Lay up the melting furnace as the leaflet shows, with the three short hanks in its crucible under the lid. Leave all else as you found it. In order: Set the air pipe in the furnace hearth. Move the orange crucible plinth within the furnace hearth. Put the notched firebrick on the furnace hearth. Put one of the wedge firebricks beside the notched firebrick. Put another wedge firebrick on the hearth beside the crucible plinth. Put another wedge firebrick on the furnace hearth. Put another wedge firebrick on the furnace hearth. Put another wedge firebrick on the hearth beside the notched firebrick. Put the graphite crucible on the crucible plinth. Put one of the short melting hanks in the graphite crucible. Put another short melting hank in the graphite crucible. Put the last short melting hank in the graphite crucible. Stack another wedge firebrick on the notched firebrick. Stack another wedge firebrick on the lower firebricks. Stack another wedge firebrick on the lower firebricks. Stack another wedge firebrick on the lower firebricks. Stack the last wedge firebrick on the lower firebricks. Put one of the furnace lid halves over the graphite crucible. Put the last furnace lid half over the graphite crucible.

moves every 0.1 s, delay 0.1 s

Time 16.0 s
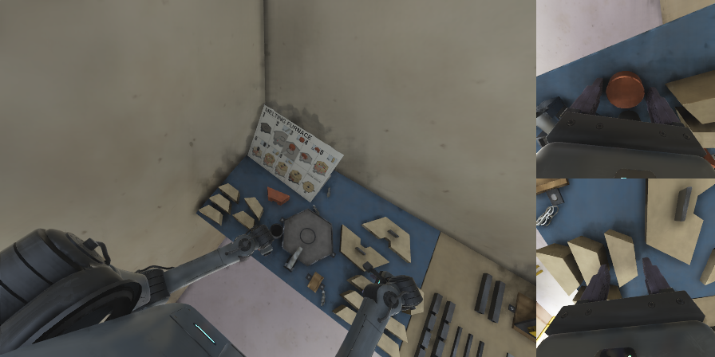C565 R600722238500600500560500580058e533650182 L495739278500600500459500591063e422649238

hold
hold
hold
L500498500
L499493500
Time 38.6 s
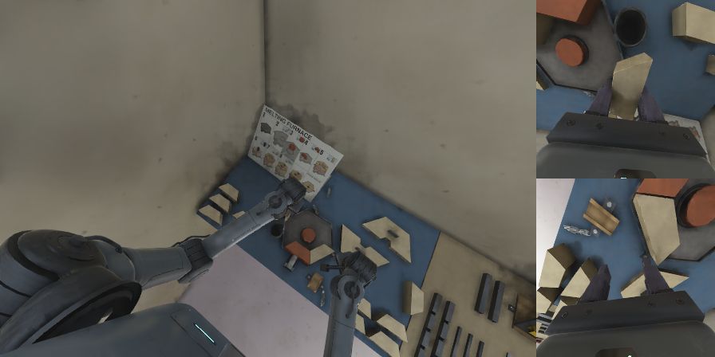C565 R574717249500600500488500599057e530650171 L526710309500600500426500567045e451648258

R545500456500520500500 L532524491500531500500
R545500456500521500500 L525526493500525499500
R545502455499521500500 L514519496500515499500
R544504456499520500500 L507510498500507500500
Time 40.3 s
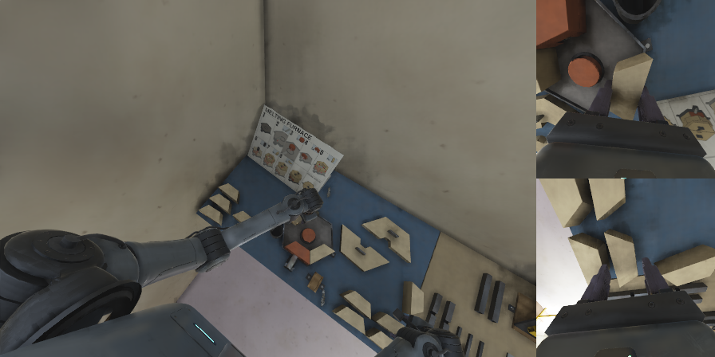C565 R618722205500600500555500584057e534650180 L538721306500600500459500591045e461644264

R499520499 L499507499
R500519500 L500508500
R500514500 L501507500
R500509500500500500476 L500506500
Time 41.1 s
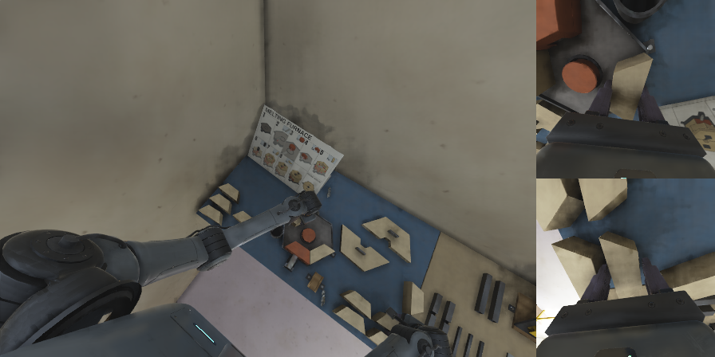C565 R618732204500600500555500584057e535650183 L537727306500600500459500591045e462644265

hold
hold
hold
hold
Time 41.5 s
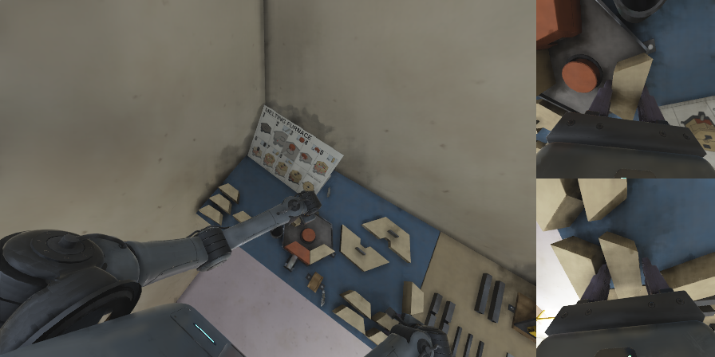C565 R618733204500600500555500584053e535650183 L537726306500600500459500591045e462644264

hold
hold
R500497500 L500501500500500500512
R500492500
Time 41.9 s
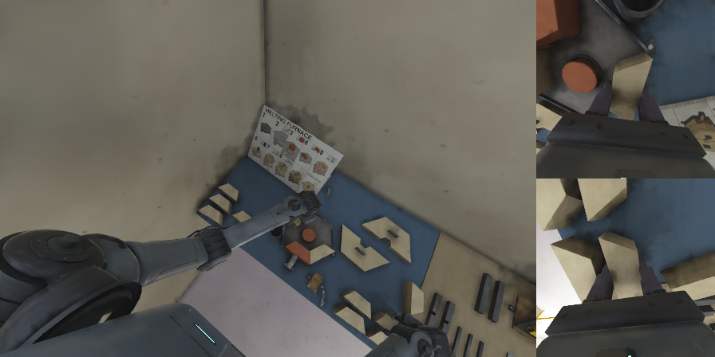C565 R618732204500600500555500584045e535650183 L537726306500600500458500591045e462644264

R500480500 L500500500
R499469501 L499499500
R496461507500495500500 L500496500
R492458515500489500500 L500492500
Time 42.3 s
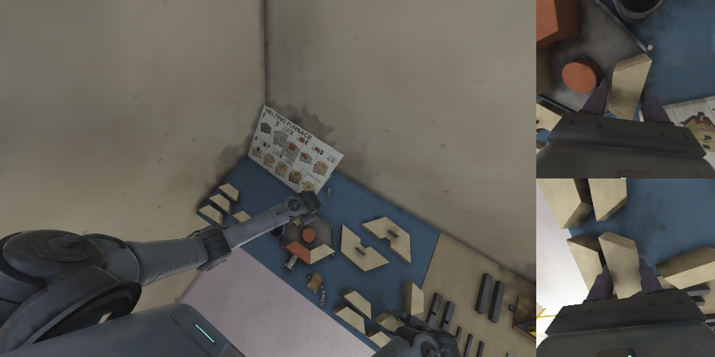C565 R617720205500600500552500585045e533650178 L537726306500600500458500591057e461644264

R484463528500479500500 L499484501
R475473540500471500500 L496479502500498500500
R470486549500465500500 L488482506500491500500
R468495552500462501500 L479489509500484500500
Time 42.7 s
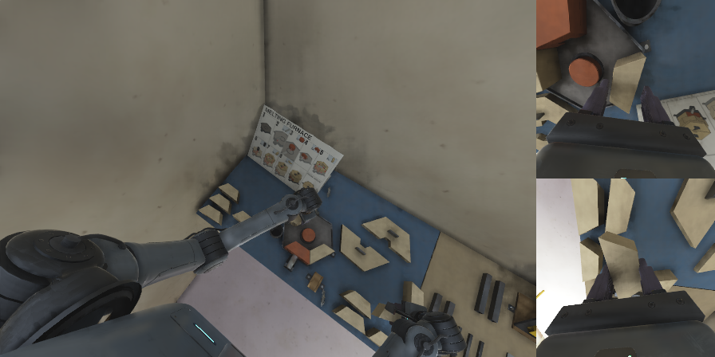C565 R607708222501600500514500599045e533650171 L535718307500600500453500588057e458646262

R467498553500461501500 L467494514500476500500
R468499554501462500500 L457498518500469500500
R468500554501461500500 L450501521500465501500
R467500554501461500500 L448501521500463501500
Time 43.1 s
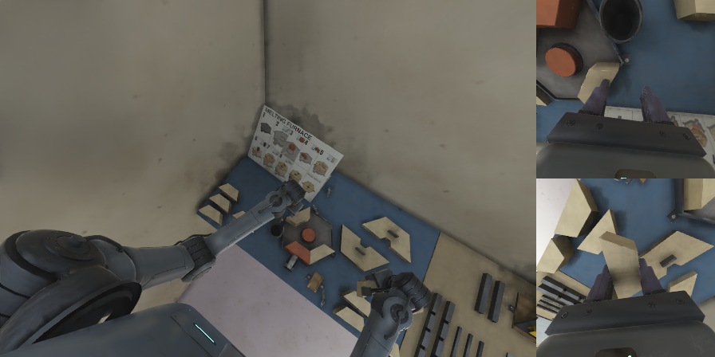C565 R592707245500600500456500590045e535650175 L517717314500600500419500559057e448649257

R468499554500461500500 L448500522500462500500
R468499554500461501500 L448500522500463500500
R469499554501462501500 L448501522500463500500
R469499553501463500500 L448501522500463501500
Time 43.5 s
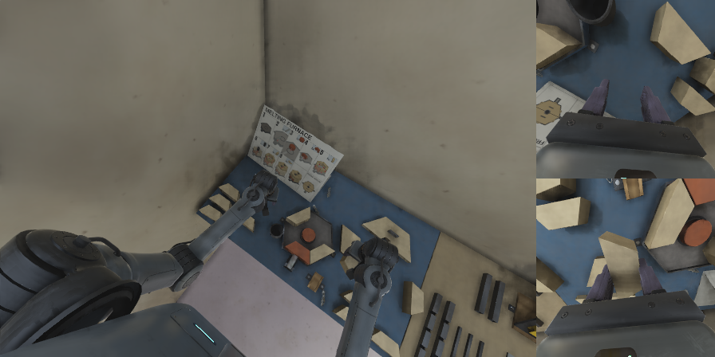C565 R578707268500600500413500550045e539650187 L493717324501600500400501505057e440650252

R472501545500467500500 L448503522500462501500
R479503536500474500500 L449505522500463500500
R487504522501484500500 L449508521500463500500
R494504510501492500500 L451509520500465501500
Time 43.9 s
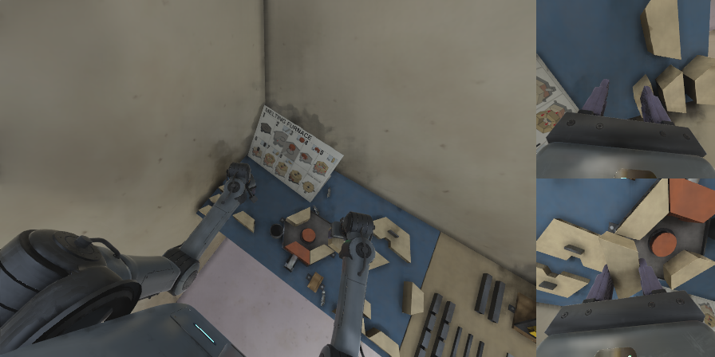C565 R568709284500600500401501513045e542647198 L470719334501600500414501449057e439650251

R498504503 L459508517500470501500
R499501502500499500500 L468507514500476501500
R500500501 L480505509500486500500
L491502505501494500500
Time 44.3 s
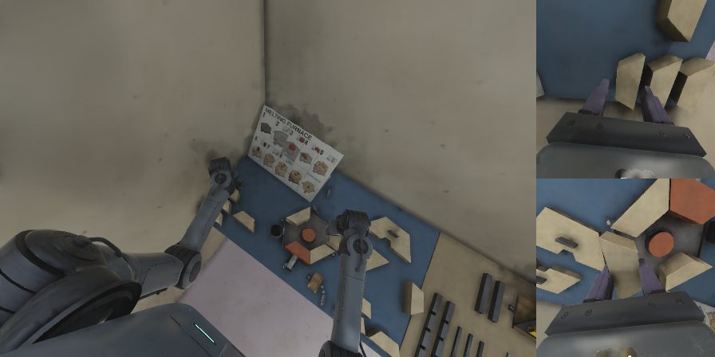C565 R568710285500600500400500510045e542647199 L455722340501600500438500422057e441650254

hold
L499500500500499501500
hold
hold
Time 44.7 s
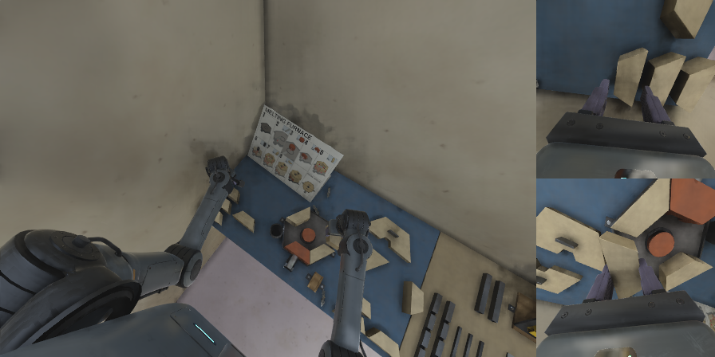C565 R568710285500600500400500510045e542647199 L455722340500600500440500420057e441650255

hold
R500504498 L501502498
R500508498 L502505496
R500512498 L502510496
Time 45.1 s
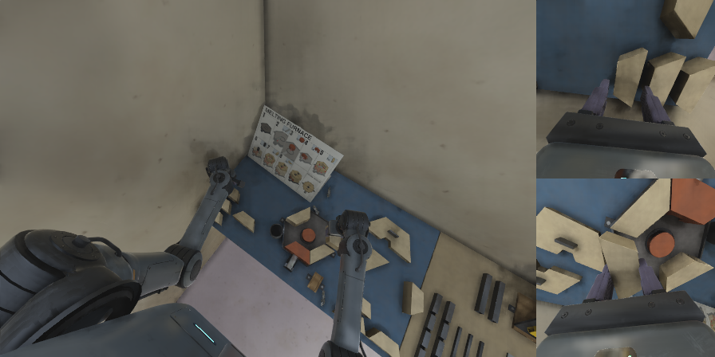C565 R568712285500600500400500510045e542647199 L455723339500600500440500420057e441650254

R499514500 L501514498
R498516500 L501517500
R498517500 L501517501
R499516500 L500513501e502500502
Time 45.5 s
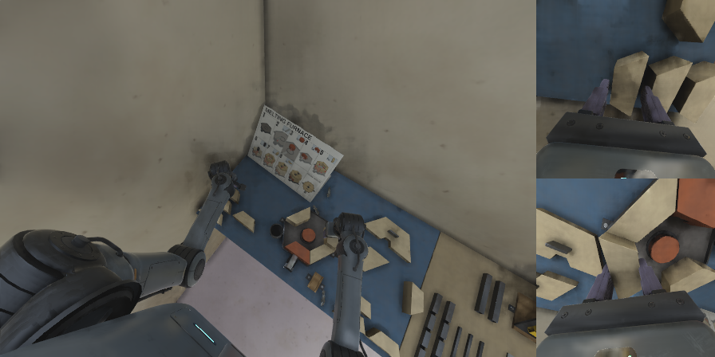C565 R567719285500600500400500510045e543647199 L455730339500600500440500420057e444649255

R499514501 L500507500500500500476
R499512501 L499504499
R500509500
R500506500
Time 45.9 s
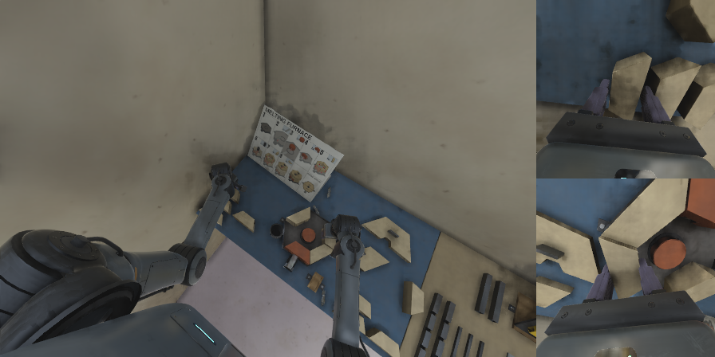C565 R567725285500600500400500510045e544646201 L455732339500600500440500420050e444649255

R500504500
R500503500
R500502500
hold
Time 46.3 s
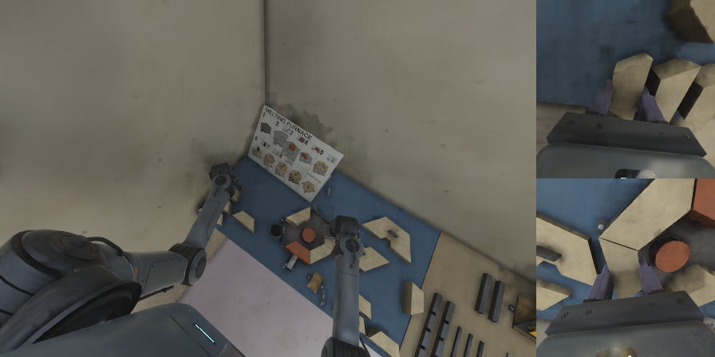C565 R567726285500600500400500510045e544646201 L455732339500600500440500420045e444649255

R501500500
hold
hold
hold
R500500500500500500512 L501497500
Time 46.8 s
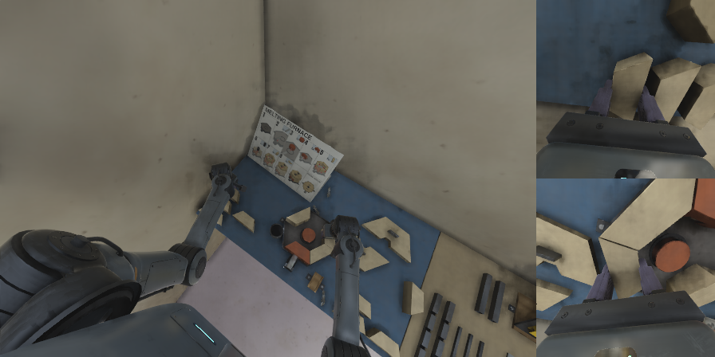C565 R567726285500600500400500510045e544646201 L455732339500600500440500420045e444649255

L503493500500502500500
L511481502500508500500
R500499500 L522469502500515500500
R500496500 L536460502500524500500
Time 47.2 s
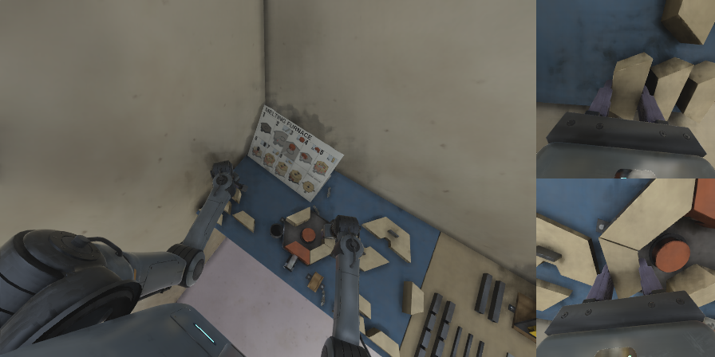C565 R567726285500600500400500510053e544646201 L460724339500600500430500428045e442650255

R501491500500500500505 L548457501500533499500
R502483499 L554463500500538499500
R504477497 L556473499500539500500
R513482490500501500500 L556485498500540500500
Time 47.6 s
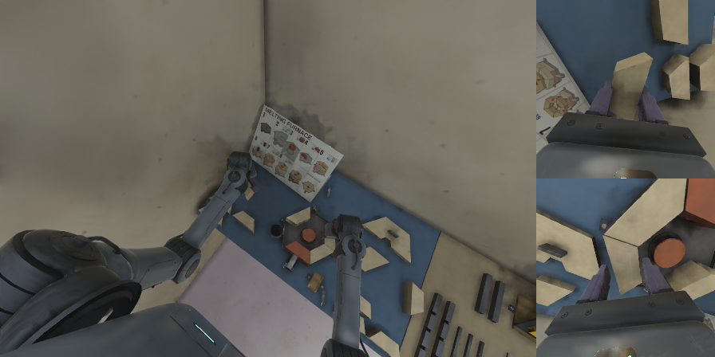C565 R568719284500600500400500510058e543647199 L483709339500600500403500475045e441649260

R524490483500502500500 L554494497500540500500
R535496474500503500500 L554498494499540499500
R543499468500504500500 L552499492500540499500
R548500464500504500500 L550499489500540499500
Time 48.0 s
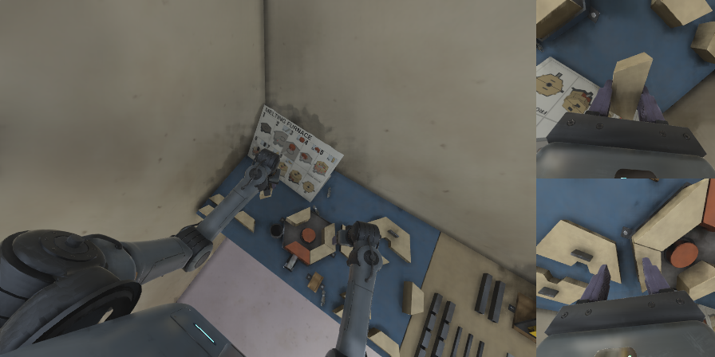C565 R580716275500600500401500513058e544648194 L504707337500600500404500529045e447647265

R549500463500504500500 L547499486500539500500
R548500463500504500500 L545499484500539500500
R549500464500505500500 L544499482500540500500
R550500464500505500500 L542499479500540499500
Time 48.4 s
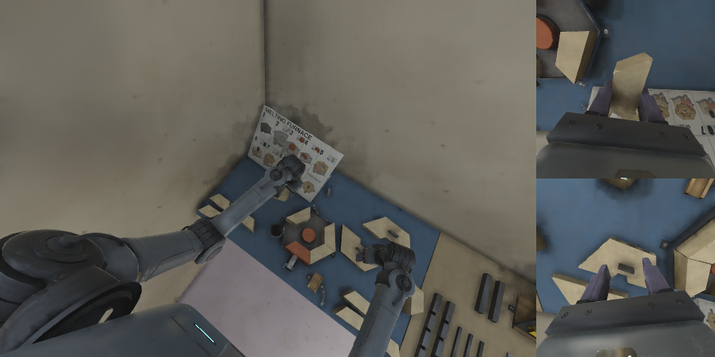C565 R604717257500600500402500521058e547648188 L527708329499600500445500584045e459643271

R550500464500504500500 L540499476500539499500
R549503463499504500500 L538499474500539500500
R549504463499504499500 L537499473500539500500
R549506464500505499500 L536499472500539500500
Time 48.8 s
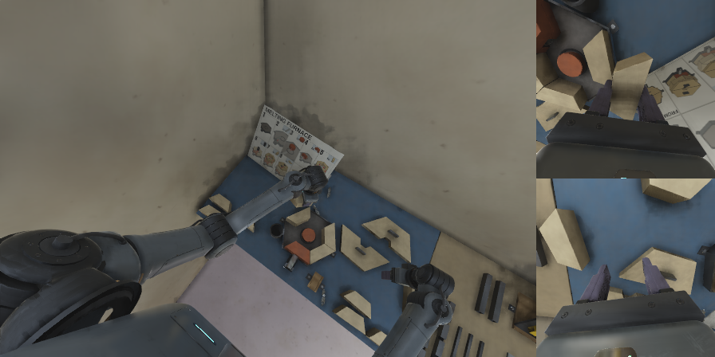C565 R623717243499600500404499526058e553647187 L542707320500600500496500600045e465640272

R547508465500505500500 L534500471500538500500
R540508469500503500500 L529501474499533500500
R533507476500503499500 L523502479499526500500
R520505485 L514504487500517500500
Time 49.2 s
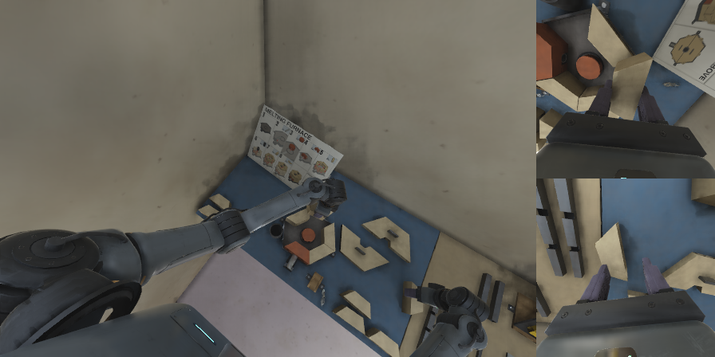C565 R643721228500600500405500532058e566644186 L556708308500600500548500588045e475635274

R509502493 L506505494500508500500
R503501498 L501503498500503500500
hold
L501500500
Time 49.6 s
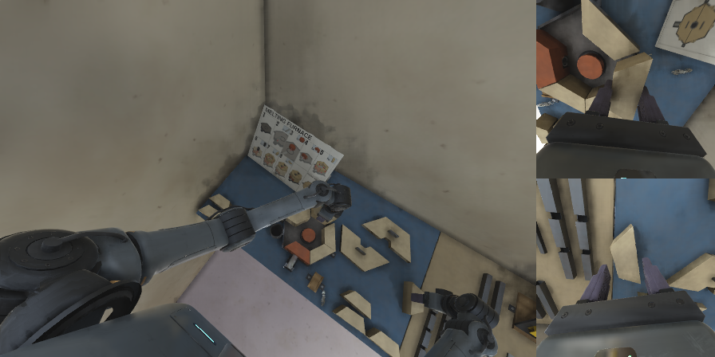C565 R647722225500600500406500533058e570642185 L559710305500600500558500581045e479632275

R500500500
hold
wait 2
R499508500 L501503500500500499500
R499516500 L501508499
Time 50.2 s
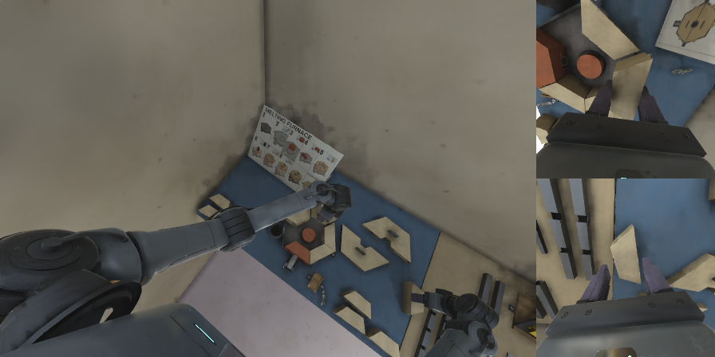C565 R647722225500600500406500533058e571642185 L559710305500600500558500581045e479632275

R499519500 L500512499
R500518501 L500513499
R500514501 L499515499
R500509500500500500475 L499518498
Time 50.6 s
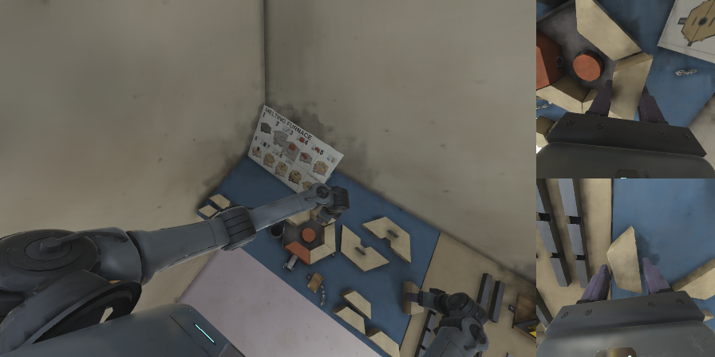C565 R646730225500600500406500533058e574640186 L559716304500600500558500581045e480630276

R500505500 L499517498
L500514499
L500511499
L500508500
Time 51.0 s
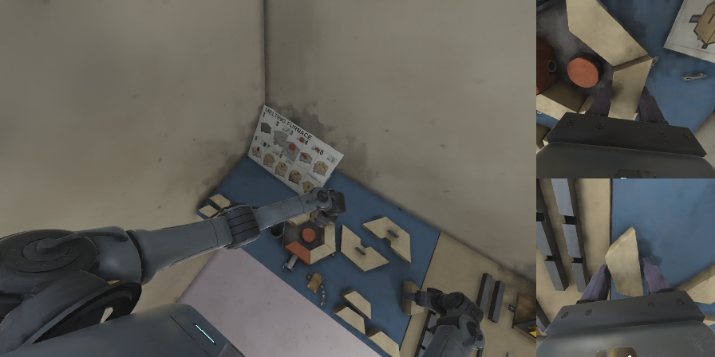C565 R646732225500600500406500533057e574639187 L558723304500600500558500581045e483628276

L500506501
L500505500
L500503500
L501501500
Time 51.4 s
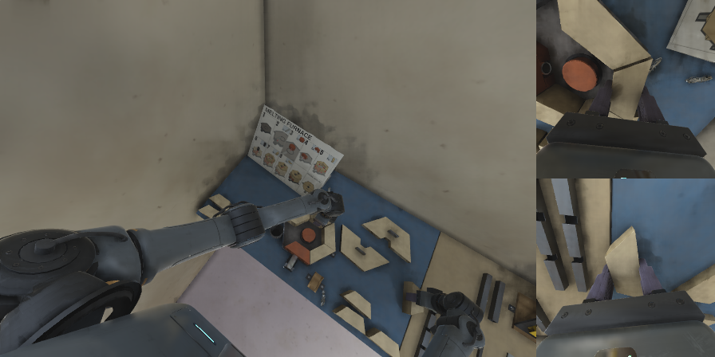C565 R646732225500600500406500533045e574639187 L558726304500600500558500581045e486626276

hold
L501500501
hold
hold
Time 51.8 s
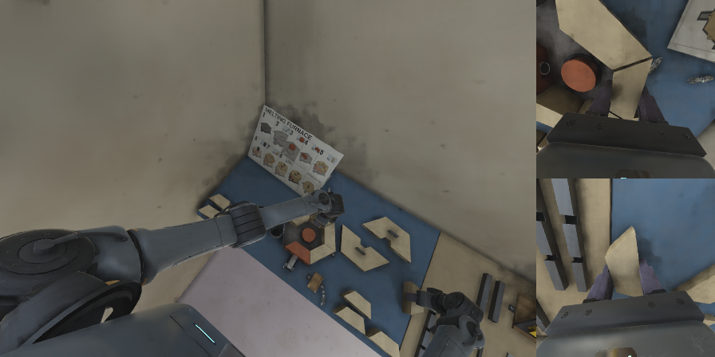C565 R646732225500600500406500533045e574639187 L559726304500600500558500582045e487625277

hold
R499498500 L500500501500501500512
R497494501
R491483504500499500500
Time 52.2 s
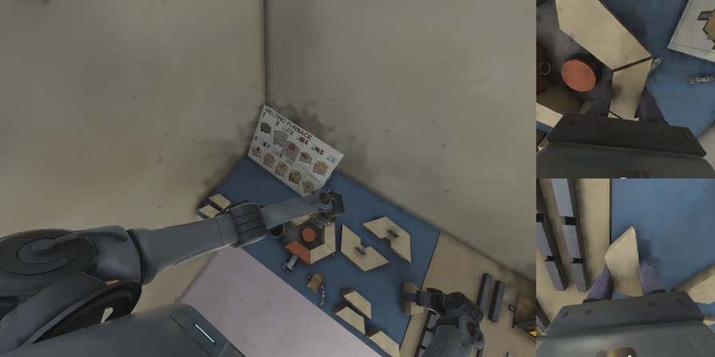C565 R646731225500600500406500533045e573640186 L559726304500600500558500581045e487625277

R481472507 L500499501
R467463510500498500500 L500496499
R455458513500497500500 L499492499500500500521
R447462515500497500500 L496482499
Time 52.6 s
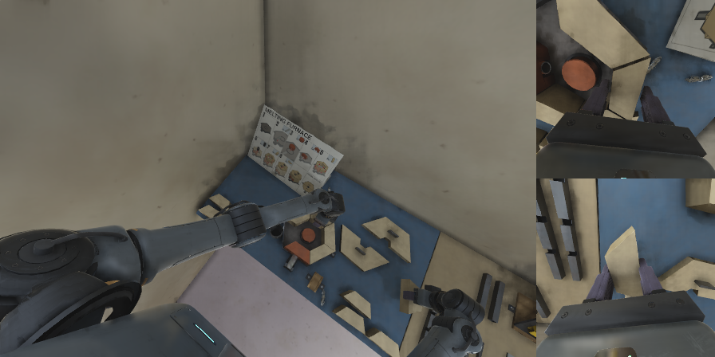C565 R632716229501600500405501530045e556647183 L559724304500600500558500581070e485627277

R444469516500497501500 L491474498
R443480517500496501500 L478478494
R443490518500496501500 L464485490
R442497517500496501500 L450494486
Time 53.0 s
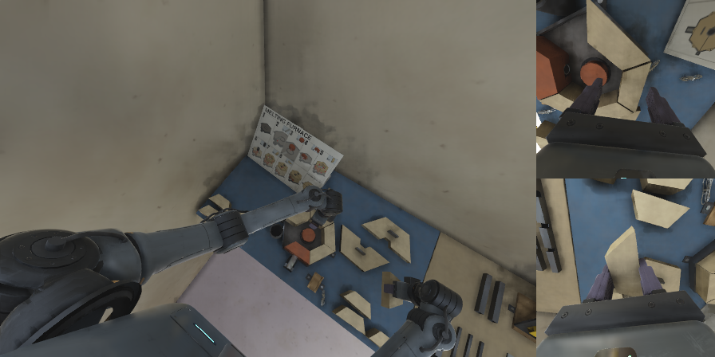C565 R607706237500600500403500525045e537650181 L549715301501600500558499581078e469639272

R442500517500497500500 L442499484
R443500517500497500500 L439501483
R443500517500496501500 L440501483
R444500517500496501500 L447502485
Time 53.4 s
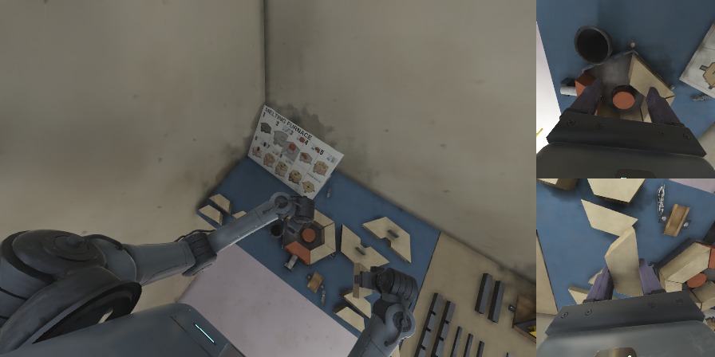C565 R582706244500600500402500520045e528650172 L524714294501600500558499581078e446649258

R444500517500497500500 L458503488
R444499517500496500500 L474503493
R444499517500496501500 L488503497
R445499518501497501500 L496502499
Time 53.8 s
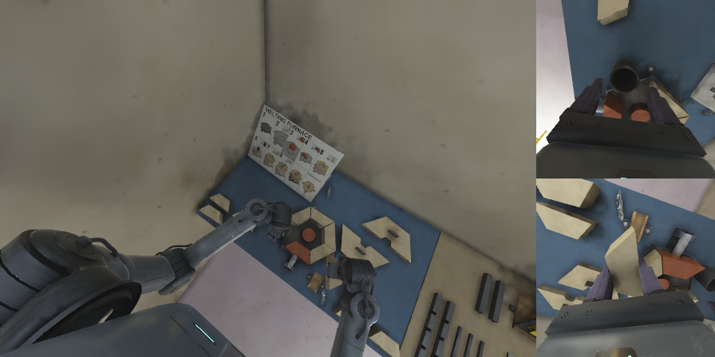C565 R556706251500600500401500515045e528650167 L511715291501600500558500581078e435650251

R447500517501497500500
R454501514500497500500
R464502511500497501500
R478502507
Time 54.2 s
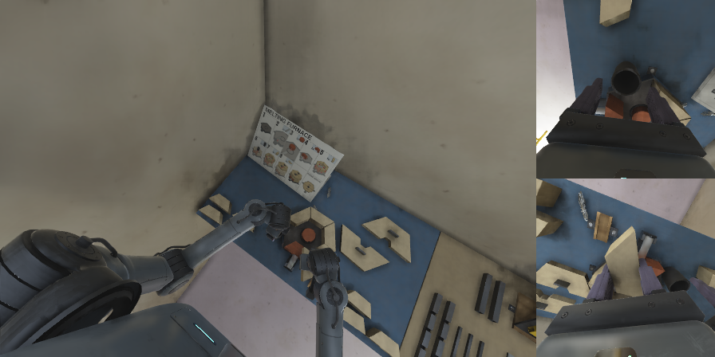C565 R536706257500600500401500510045e531650168 L511715290500600500558500581078e435650251

R490501504
R498500502
R499500501
hold
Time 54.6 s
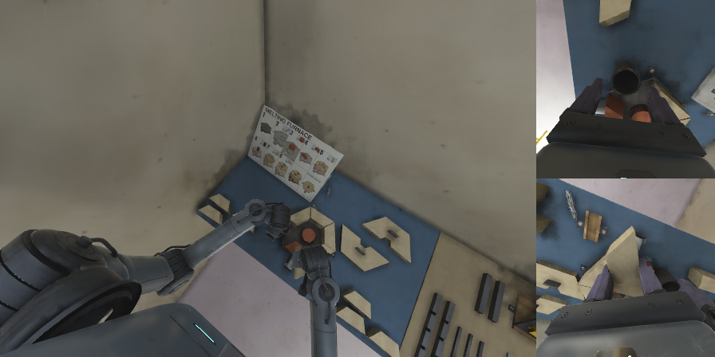C565 R533707258500600500400500510045e531650168 L511715290500600500558500581078e435650251

hold
hold
L499508501
L498517501
L499521501
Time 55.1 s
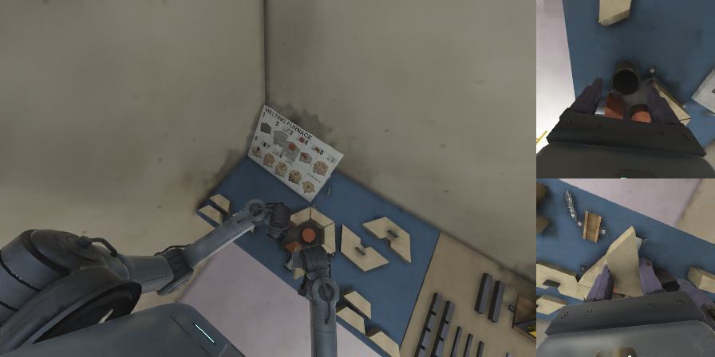C565 R533707258500600500400500510045e531650168 L510718290500600500558500581078e434650253

L500520500
L500515500
L500509500
L500504500
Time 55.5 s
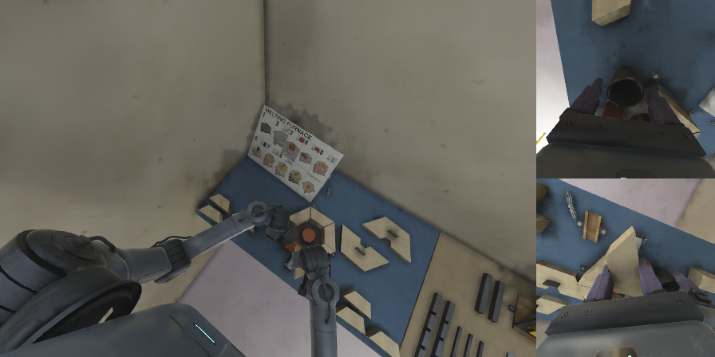C565 R533707258500600500400500510045e531650168 L510726291500600500558500581078e433650258

L500501500
hold
L500500500500500500471
hold
L500501500
hold
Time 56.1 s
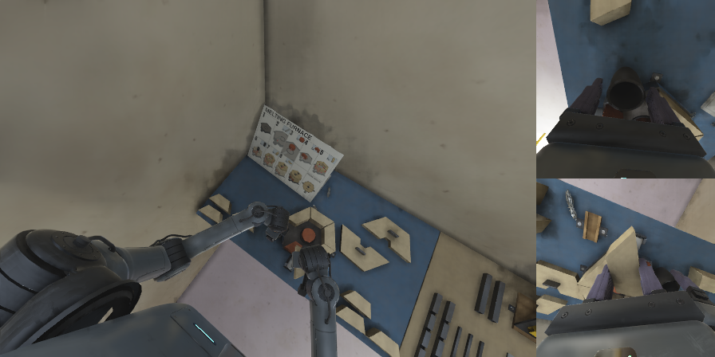C565 R533707258500600500400500510045e531650168 L510727291500600500558500581078e432650258

hold
hold
hold
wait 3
R500498503 L500497500
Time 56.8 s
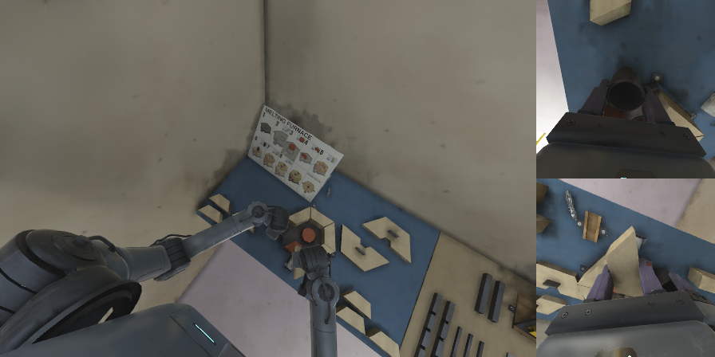C565 R533707258500600500400500510045e531650168 L510727291500600500558500581058e432650259

R498497508 L499492501
R494497520 L494481505500505500500
R491497532 L487472510500511500500
R488498544 L476466519500518500500
